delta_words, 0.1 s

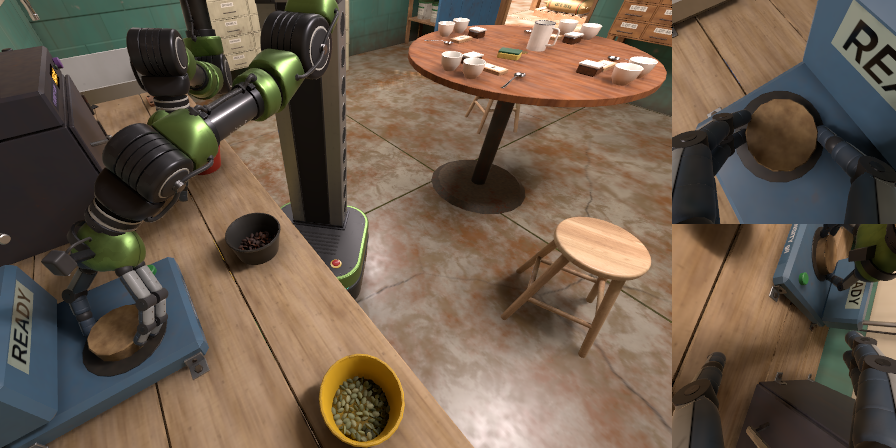R -354 356 477, -27 65 -71, -23 -76 -61, 126, tips 0 -75 146, 12 74 147, -12 74 147. L -315 397 210, -3 81 -58, -99 3 10, 69, tips 0 42 145, 12 -43 147, -12 -44 146. Camera 459, -2 70 72, 100 3 0

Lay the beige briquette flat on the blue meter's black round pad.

R right 0i500500500m500500500 L down 1 tipaway 0 close 14t500499500i500500501m500500501
